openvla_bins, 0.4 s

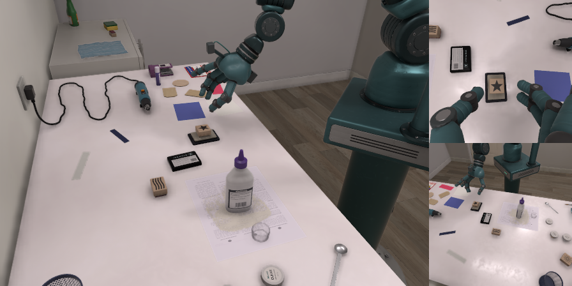R -12 -124 946, -61 71 35, -29 -62 73, 51, tips 0 -36 144, 35 103 129, 12 34 147, -12 34 147, -35 102 129. Camera 543, 0 -83 -55

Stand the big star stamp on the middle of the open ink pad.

129 125 126 128 128 128 106 128 128 128 128 128 128 128 128 128 128 128 128 128 128 128
